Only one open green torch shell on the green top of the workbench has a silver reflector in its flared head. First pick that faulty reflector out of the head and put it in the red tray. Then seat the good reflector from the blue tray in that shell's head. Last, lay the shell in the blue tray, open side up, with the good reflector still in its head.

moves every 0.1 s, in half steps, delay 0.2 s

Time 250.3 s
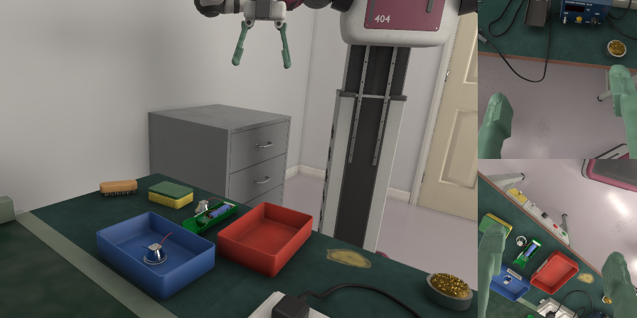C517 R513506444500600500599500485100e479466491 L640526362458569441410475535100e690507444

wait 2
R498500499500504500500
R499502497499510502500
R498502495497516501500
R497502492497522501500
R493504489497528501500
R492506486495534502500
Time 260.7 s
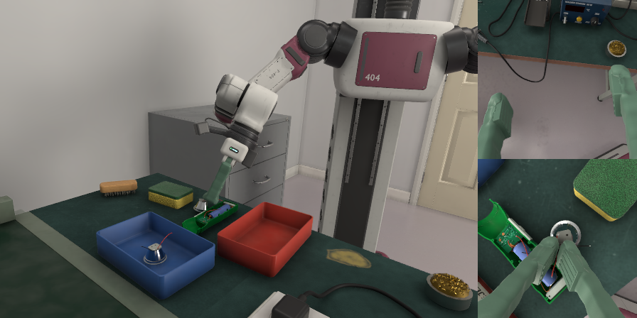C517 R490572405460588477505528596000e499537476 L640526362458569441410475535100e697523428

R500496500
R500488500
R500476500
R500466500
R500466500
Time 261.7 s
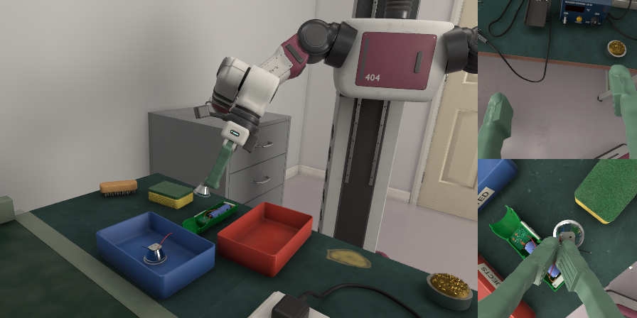C517 R490563405460588477505528596000e496533473 L640526362458569441410475535100e697523428

hold
R503494499500498500500
R507482494500496500500
R514474486500490500500
R523472479500484500500
R531480469500476500500
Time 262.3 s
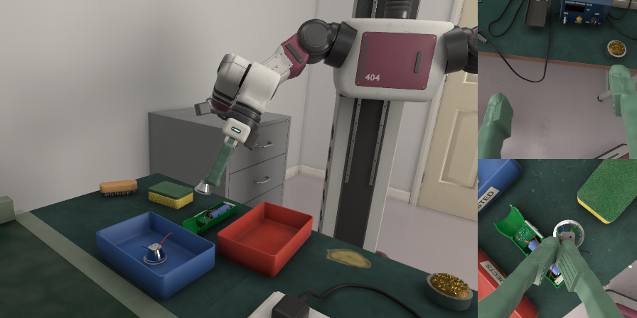C517 R491561404460588476503528596000e496531472 L640526362458569441410475535100e697523428

R535492464500470500500
R538498461500468500500
R542500458498466499500
R542500456498464499500
R543500459500464500500
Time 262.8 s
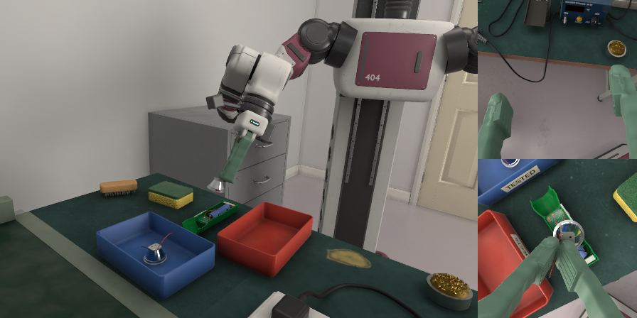C517 R500557395467588467478527594000e500533465 L640526362458569441410475535100e697523428

R543498459500466500500
R543500459498466499500
R543506459498466499500
R540520462500466500500
R533536470500472500500
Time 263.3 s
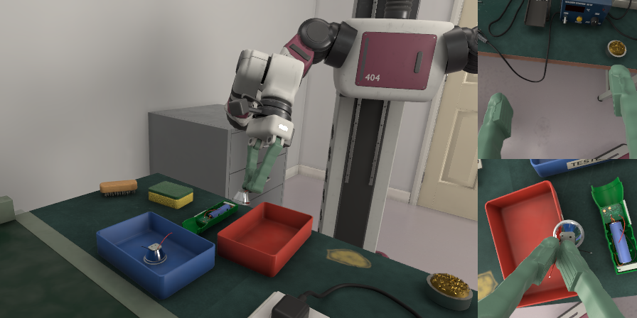C517 R512558384480588458449528581000e508536458 L640526362458569441410475535100e697523428

R520552482498484499500
R507554492
R503540499
R502524501500500500500
hold
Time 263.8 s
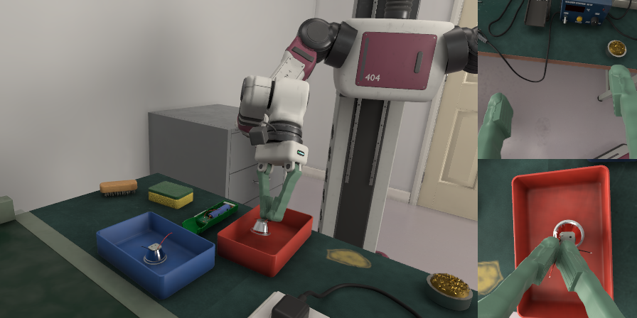C517 R518569378488588455436528571000e514541458 L640526362458569441410475535100e697523428

hold
hold
R497500501500500500512
hold
hold
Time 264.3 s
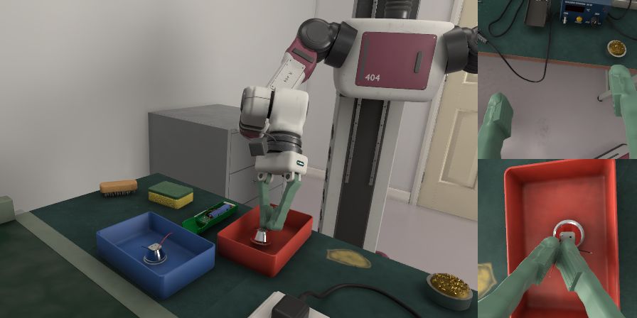C517 R518571378488588455436528571000e514542459 L640526362458569441410475535100e697523428

hold
hold
hold
R500494500
R496480499
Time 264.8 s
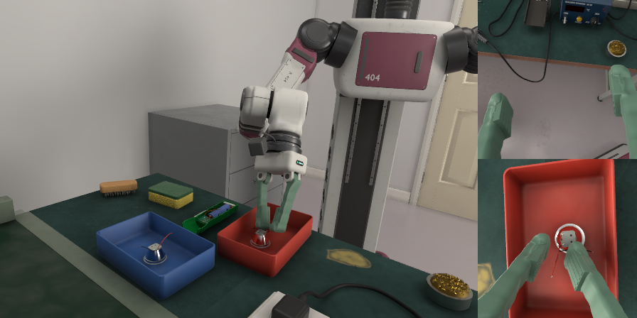C517 R518571378488588455436528571018e514542459 L640526362458569441410475535100e697523428

R493462497
R487448495502498501500
R469442491503496503505
R442446482504496506500
R419462476506494507512
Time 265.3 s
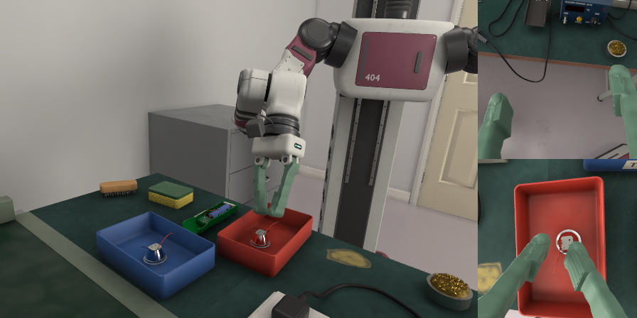C517 R515560376488589455434526571018e509535455 L641526362458569441410475535100e697523428

R402482469507492509500
R397496467507490509515
R400500471507490509500
R409500474505492510505
R423500477503494510500
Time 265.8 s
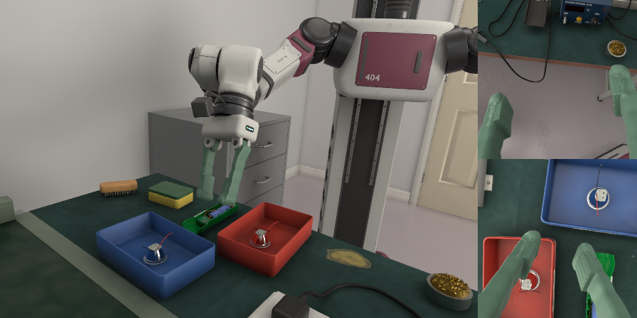C517 R490555369485591461427517567036e502520448 L640526362458569441410475535100e697523428

R441504482503496508500
R462512488502496505500
R479514494500498504500
hold
hold
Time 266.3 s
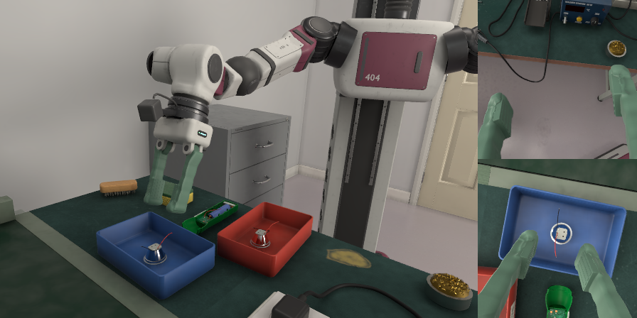C517 R475557364482591463424511564041e502511442 L640526362458569441410475535100e697523428

hold
R504512500501498503477
R505524498503494503500
R505534498503492503500
R505540498502492505500
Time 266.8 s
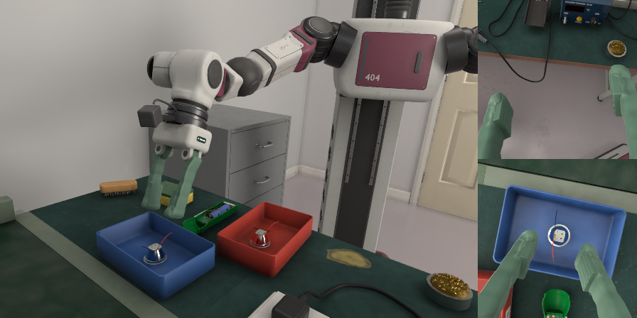C517 R476560364481591463422509563041e503512442 L640526362458569441410475535100e697523428

R503540497503494503500
R501534496
R499526497499498502500
R501520498
R500510500
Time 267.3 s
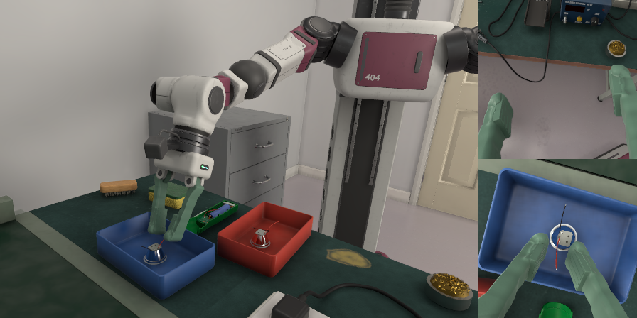C517 R477569363480591464419506559018e506514440 L640526362458569441410475535100e697523428

hold
R500500500
R500500500
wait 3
R500500500502500501482
hold
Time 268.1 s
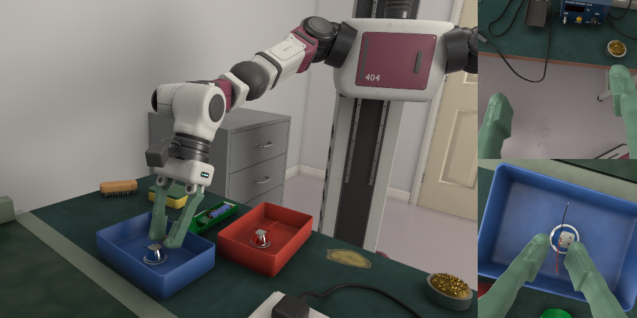C517 R477571363480591464419506559018e506514440 L640526362458569441410475535100e697523428

hold
hold
hold
hold
hold
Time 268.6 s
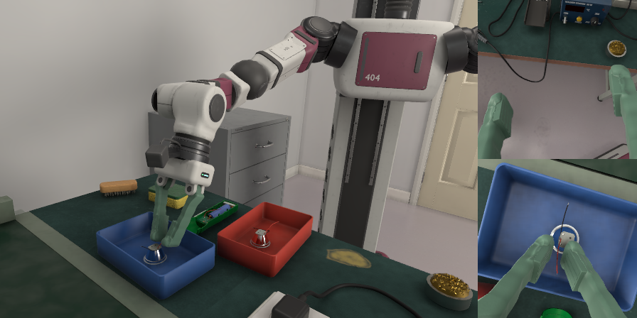C517 R477571363480591465419505559002e506513439 L640526362458569441410475535100e697523428

hold
hold
hold
R499492502
R501482503
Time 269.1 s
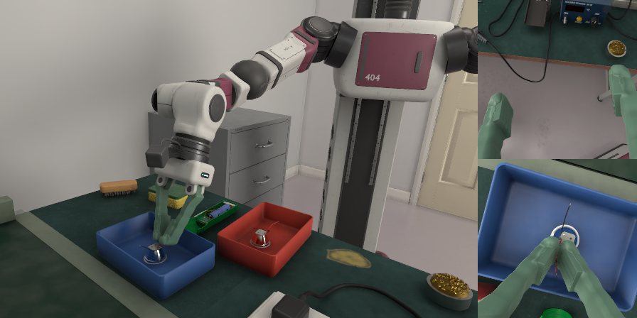C517 R477571363480591465419505559000e506513439 L640526362458569441410475535100e697523428

R503468508
R507454511
R512448524498496499500
R523454547501492498500
R535468567501490498500
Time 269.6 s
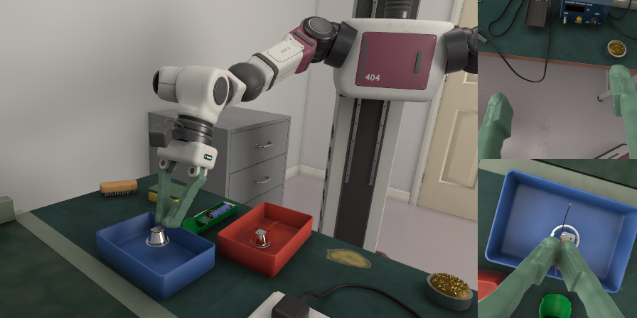C517 R478561366480591464419505558000e503516445 L641526362458569441410475535100e697523428

R541486578501488498500
R539506572503488499500
R529522554503490499500
R518528532
R509530516
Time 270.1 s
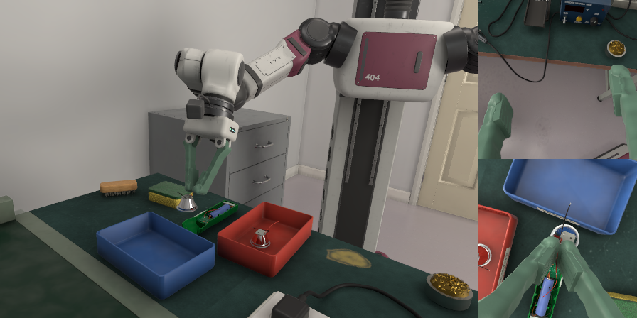C517 R487559384483591462413505550000e495525463 L640526362458569441410475535100e697523428

R504522506 L500500500
R501510503
hold
R500500500
hold
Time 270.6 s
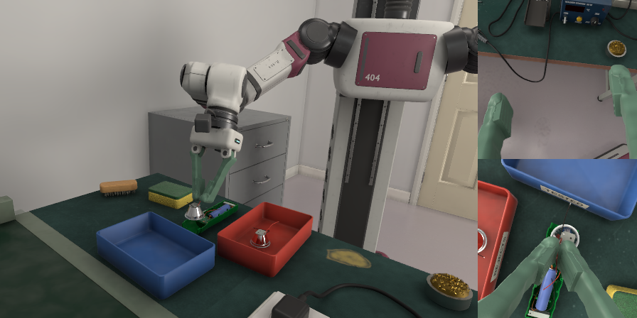C517 R488564386484591462413505549000e496528465 L640526362458569441410475535100e697523428

R501504498
R501510496
R501516496
R501516498
R502516501
R500514500
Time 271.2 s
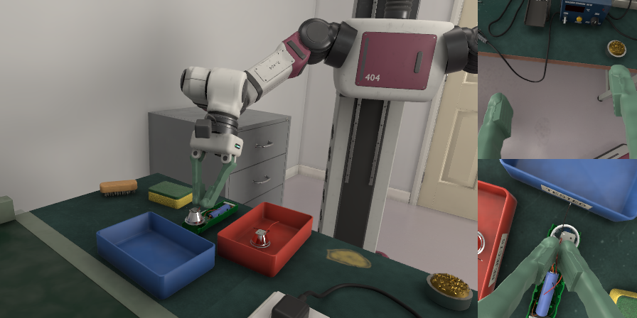C517 R489567385484591462413505549000e497529465 L640526362458569441410475535100e697523428

R500510500
hold
hold
R499500502
hold
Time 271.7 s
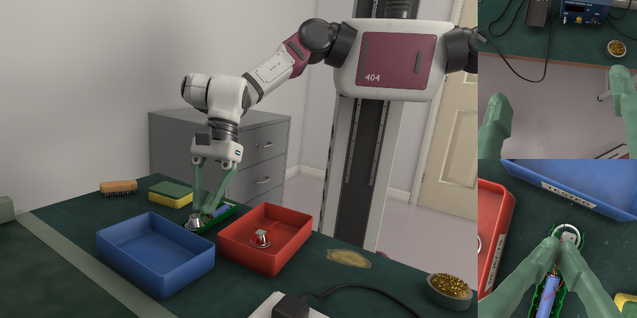C517 R489569385484591462413505549000e497530465 L640526362458569441410475535100e697523428

hold
R500500500500500500512
hold
hold
hold
R500500500
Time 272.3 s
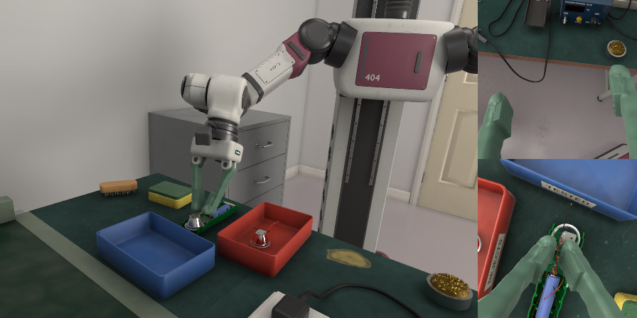C517 R489569385484591462413505549014e497530465 L640526362458569441410475535100e697523428

hold
R500498500
R501488503
R502474505502500501504
R507462511503500503500
R513456516506502507516
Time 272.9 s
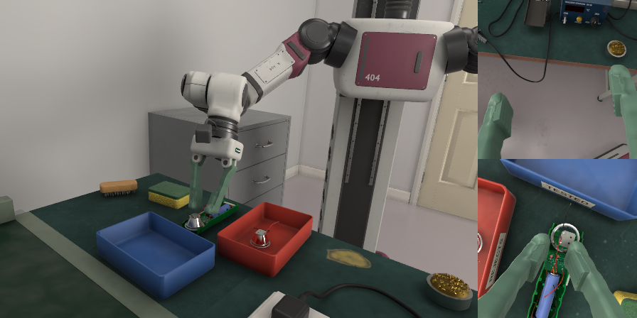C517 R489566386484591463413505549018e496529465 L640526362458569441410475535100e697523428

R522466526513504511500
R526482533518506515525
R524494533518506513500
R521500529517506513514
R517508523512504509500
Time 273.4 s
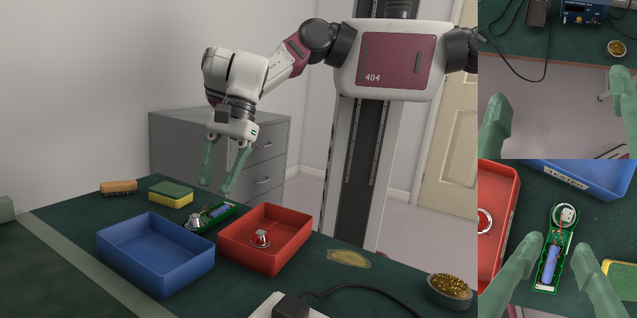C517 R494559393473593474415490552040e498529463 L640526362458569441410475535100e697523428

R513514518507502505500
hold
R501504503502500501500
hold
hold
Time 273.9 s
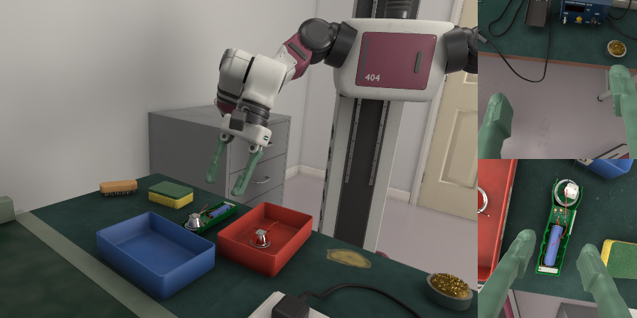C517 R497561397468593480417483553045e501532462 L640526362458569441410475535100e697523428

R499510502
R498522506
R496536509
R496544509
R495540507
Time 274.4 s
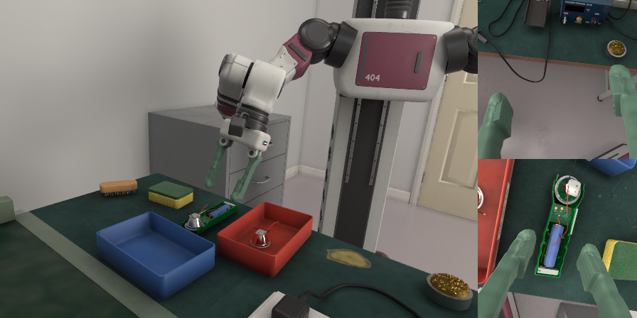C517 R496565398468593480417483553045e501534465 L640526362458569441410475535100e697523428

R495534502500500500496
R496528500
R496522499
R498510499
R500502500
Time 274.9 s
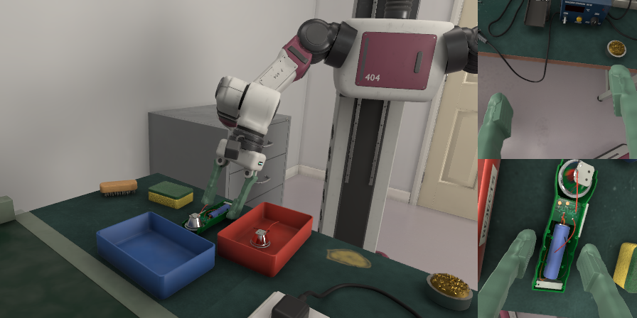C517 R495574399468593480417483553042e503538467 L640526362458569441410475535100e697523428

hold
R500500500500500500496
hold
R500500500500500500496
hold
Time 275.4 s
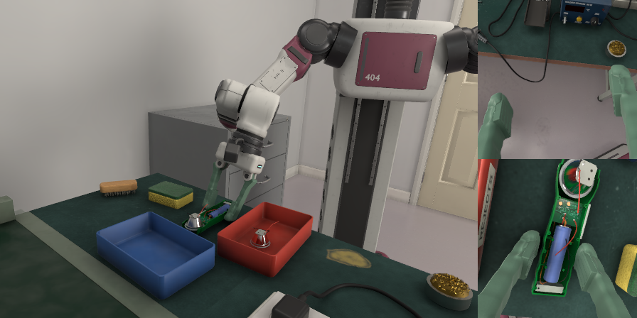C517 R495575398468593480417483553037e503538467 L640526362458569441410475535100e697523428

R500500500500500500495
hold
R500500500500500500494
hold
R500500500500500500490
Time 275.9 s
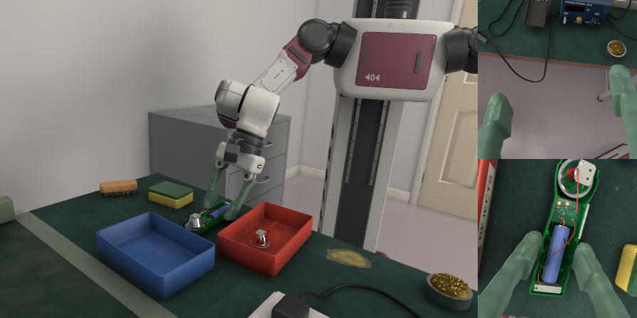C517 R495575399468593480417483553033e503538467 L640526362458569441410475535100e697523428

hold
hold
hold
R500498500
R500492500
R500482500
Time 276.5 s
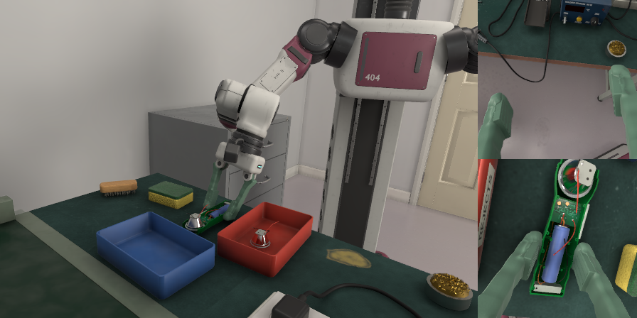C517 R495575399468593480417483553032e503538467 L640526362458569441410475535100e697523428

R500474500
R500470500
R500474500
R500480500
R500488500
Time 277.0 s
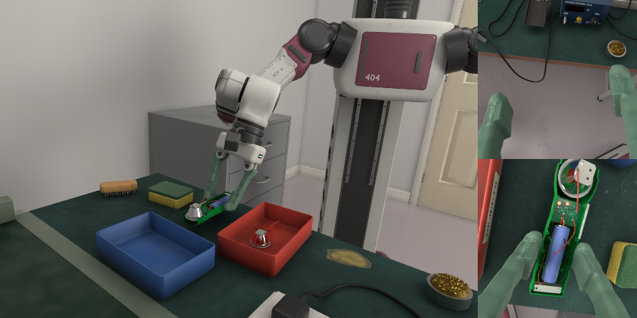C517 R495569398468593480417483553032e501535466 L640526362458569441410475535100e697523428

hold
hold
hold
R499488497500498500500
R496474494500494500500
R490460486500486500500
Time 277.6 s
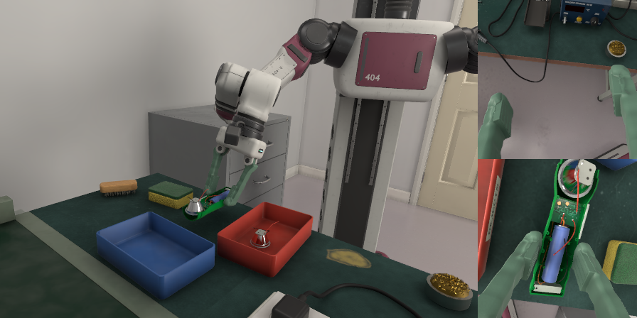C517 R495566398468593480417483553032e501534465 L640526362458569441410475535100e697523428

R484456479500478500500
R479462471498472499500
R474472467497468501500
R472478466499466502500
R473482464500464500500
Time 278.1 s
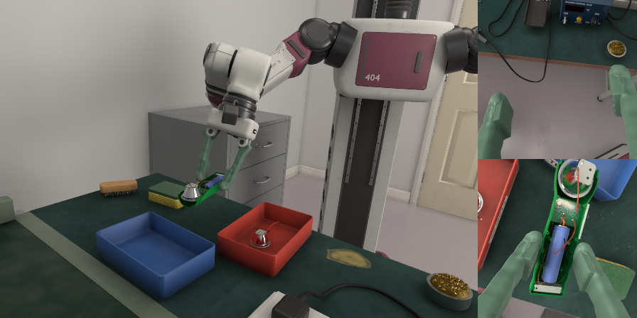C517 R490557392473593473407483533032e496526462 L640526362458569441410475535100e697523428

R475482465497464501500
R475484465497464501500
R473484464499464504500
R475484465499466504500
R475486465498466506500
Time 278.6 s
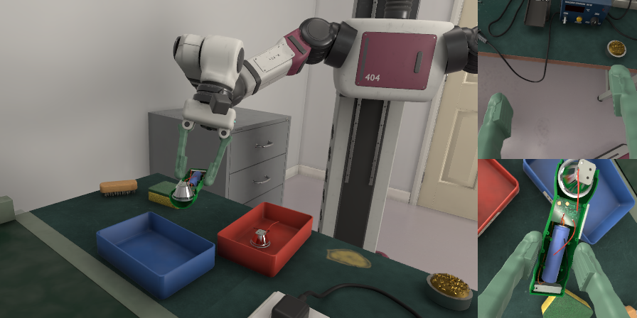C517 R483552382483592466402482500032e494519458 L640526362458569441410475535100e697523428

R475488465498464506500
R474488467497464507500
R474488467497466507500
R475490465497466507500
R475490465496466509500
